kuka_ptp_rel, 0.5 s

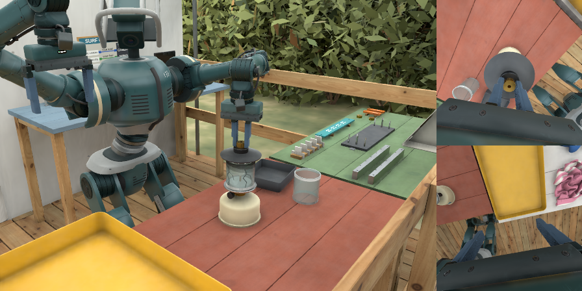R joints -4 123 30 89 -55 111 -164, 349 -425 429, 0 0 -100, 0 -100 0, 110. L joints 106 12 -92 77 104 -94 -4, 492 13 247, 1 0 -100, -93 -37 0, 23. Torso joints 369. Base. Camera 1115 -795 632, -62 70 -36, 75 66 0

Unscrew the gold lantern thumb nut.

R: PTP_REL {A1 0.01, A2 0.05, A3 0.03, A4 -0.05, A5 0.04, A6 0.04, A7 0.00}
L: PTP_REL {A1 2.70, A2 -0.10, A3 -3.96, A4 -0.12, A5 3.72, A6 2.61, A7 55.39}
L: GRIP(19.0)
